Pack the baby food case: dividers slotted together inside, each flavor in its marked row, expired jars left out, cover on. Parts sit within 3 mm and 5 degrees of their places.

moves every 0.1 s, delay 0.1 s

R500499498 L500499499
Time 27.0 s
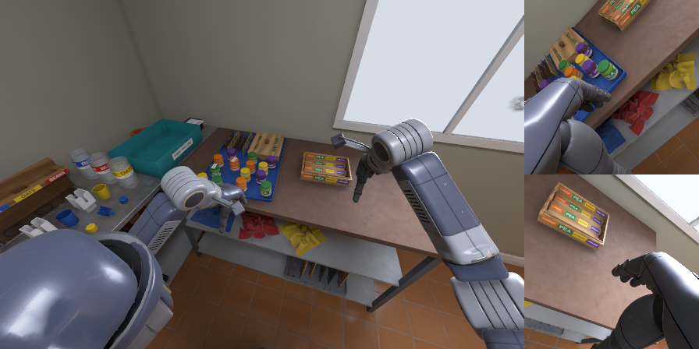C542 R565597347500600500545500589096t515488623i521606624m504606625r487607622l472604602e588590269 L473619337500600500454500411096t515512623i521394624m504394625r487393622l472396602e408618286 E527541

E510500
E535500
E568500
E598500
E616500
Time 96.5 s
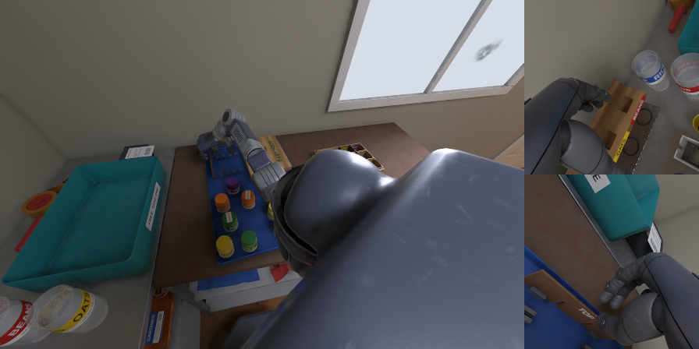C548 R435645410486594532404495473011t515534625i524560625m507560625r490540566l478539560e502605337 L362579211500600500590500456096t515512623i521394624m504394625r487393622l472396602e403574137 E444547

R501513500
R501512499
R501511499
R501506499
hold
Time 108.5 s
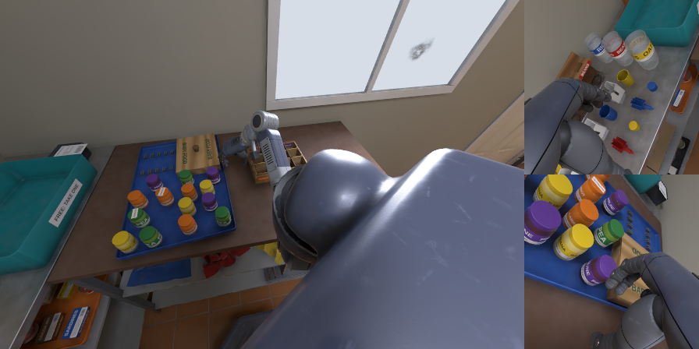C548 R465634384498598519400498503056t515511625i523582625m506582625r490540566l479539559e517624318 L362580211500600500590500456096t515512623i521394624m504394625r487393622l472396602e403574138 E444547

R460500465494508500500
R461499466494508500500
R461499466495508501500
R461500466495508501500
R461500466495508501500
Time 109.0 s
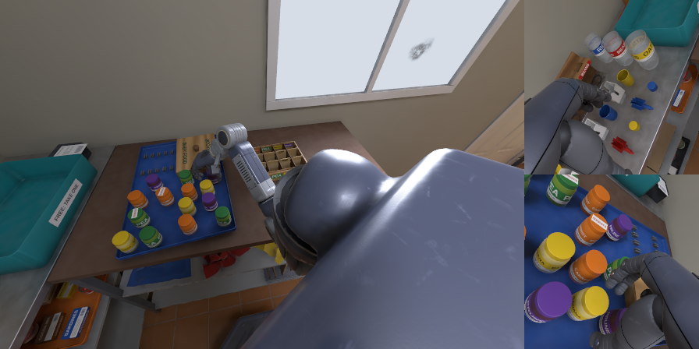C548 R443633365501600509402499519056t515511625i523582625m506582625r490540566l478539560e510627312 L362580211500600500590500456096t515512623i521394624m504394625r487393622l472396602e403574138 E444547

R463501468495508501500
R467504472495508501500
R479510481497505501500
R492513491
R499509498
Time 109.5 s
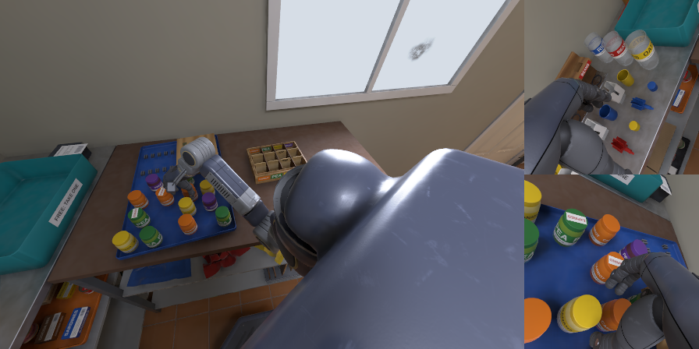C548 R424636349501600501405500533056t515511625i523582625m506582625r490540566l478539560e503628309 L362580211500600500590500456096t515512623i521394624m504394625r487393622l472396602e404574138 E444547

R501503500
hold
hold
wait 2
R502499501499500500500
hold
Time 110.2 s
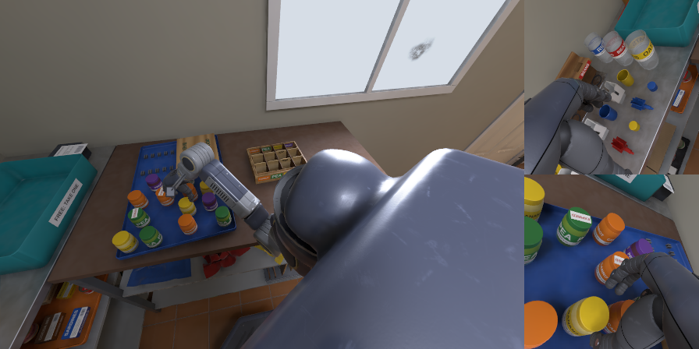C548 R424638349500600501405500533056t515511625i523582625m506582625r490540566l478539560e504629308 L362580211500600500590500456096t515512623i521394624m504394625r487393622l472396602e403574138 E444547

hold
hold
R501506499
R500512499
R500514499
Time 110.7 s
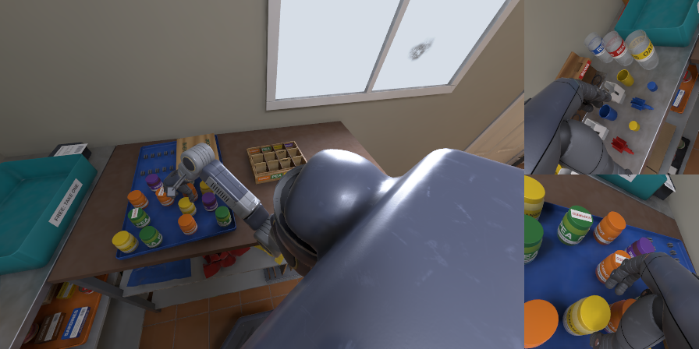C548 R424640349500600500405500533056t515511625i523582625m506582625r490540566l478539560e504629308 L362580211500600500590500456096t515512623i521394624m504394625r487393622l472396602e403574138 E444547

R501513500
R501512500
R501510500
R501506499
hold
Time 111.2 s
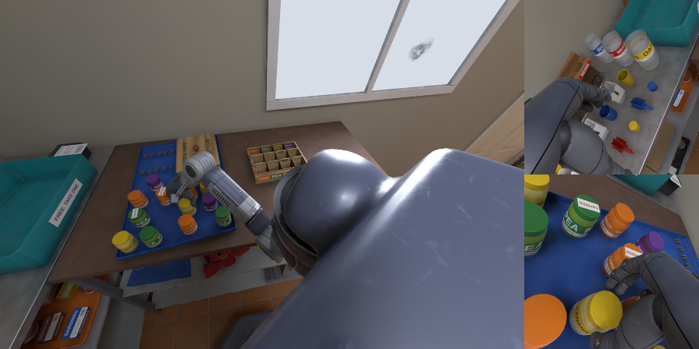C548 R424647349500600500405500533056t515511625i523582625m506582625r490540566l478539560e505631304 L362580211500600500590500456096t515512623i521394624m504394625r487393622l472396602e403574138 E444547

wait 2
R501500500t500505500i500495500m500495500
hold
Rt500505500i500495500m500495500
Rt500504500i500495500m500495500
Rt500504500m500495500
